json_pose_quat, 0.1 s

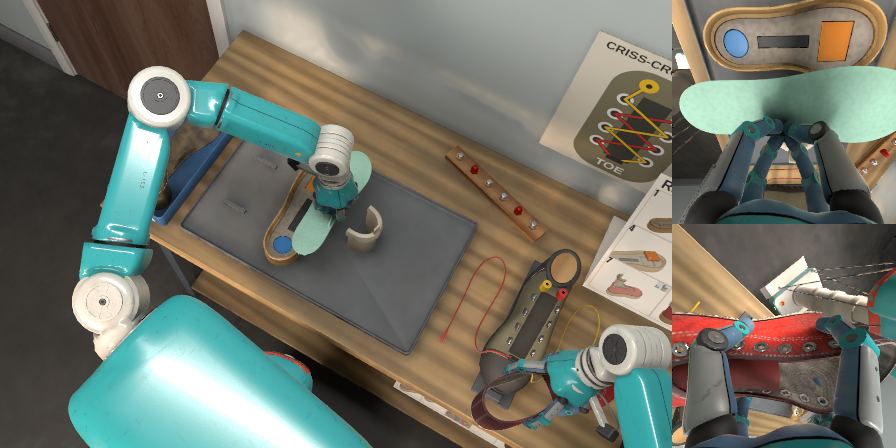R 379 -314 262, -31 21 -93, -16 95 27, 93, tips 0 -50 124, 52 0 123, 0 56 124, -62 0 125. L 465 174 160, 2 -5 -100, 58 81 -3, 4, tips 0 8 122, 11 0 123, 0 -9 123, -9 0 123. Base. Camera 16 -180 1343, 32 26 -91, 64 -77 1
{"right": {"position": [0.379, -0.314, 0.262], "rotation": [0.145, 0.099, -0.977, -0.123], "gripper": 0.093, "thumb": [0.000, -0.050, 0.124], "index": [0.052, 0.000, 0.123], "middle": [0.000, 0.056, 0.124], "ring": [-0.062, 0.000, 0.125]}, "left": {"position": [0.465, 0.174, 0.160], "rotation": [0.018, 0.306, 0.952, -0.022], "gripper": 0.004, "thumb": [0.000, 0.008, 0.122], "index": [0.011, 0.000, 0.123], "middle": [0.000, -0.009, 0.123], "ring": [-0.009, 0.000, 0.123]}, "base": [0.000, 0.000, 0.000]}

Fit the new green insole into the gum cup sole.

{"right": {"gripper": 0.078, "thumb": [0.000, -0.025, 0.120], "index": [0.007, 0.000, 0.111], "middle": [0.000, 0.009, 0.115], "ring": [-0.014, 0.000, 0.119]}, "left": {"position": [0.461, 0.206, 0.125], "rotation": [0.024, 0.301, 0.953, -0.033], "gripper": 0.000, "thumb": [0.000, -0.011, 0.109], "index": [-0.018, -0.002, 0.100], "middle": [0.001, 0.021, 0.098], "ring": [0.022, -0.002, 0.098]}}
